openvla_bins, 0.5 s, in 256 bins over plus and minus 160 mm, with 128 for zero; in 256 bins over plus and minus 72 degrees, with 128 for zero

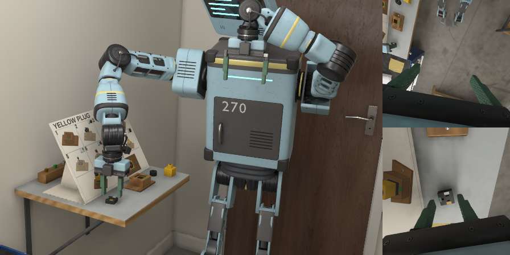R -274 224 1635, -6 96 27, 97 12 -22, 48. L 167 -155 1489, -5 96 27, 96 13 -27, 110. Base. Camera 714, 5 -96 -27

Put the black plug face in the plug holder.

127 140 131 128 128 128 112 128 128 128 128 128 128 255 128 128 128
